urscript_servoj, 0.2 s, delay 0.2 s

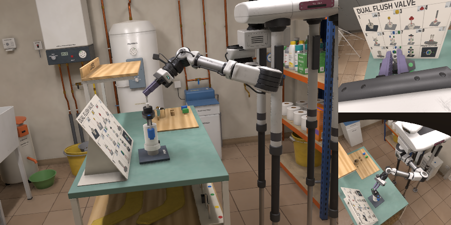R joints -101 89 71 136 122 70 -57, 678 238 290, 78 25 -57, 31 -95 0, 11. Torso joints 679. Base. Camera 483 1548 572, 8 -96 -28, -99 -5 -10
servoj([-1.7664, 1.5571, 1.2440, 2.3744, 2.1238, 1.2300, -0.9899])
rq_move(228)
set_torso([0.679])
set_base([0.000, 0.000, 0.0000])

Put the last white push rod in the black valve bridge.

servoj([-1.7629, 1.5477, 1.2662, 2.3800, 2.1466, 1.2354, -1.0038])
rq_move(236)
set_base([0.000, 0.000, 0.0001])
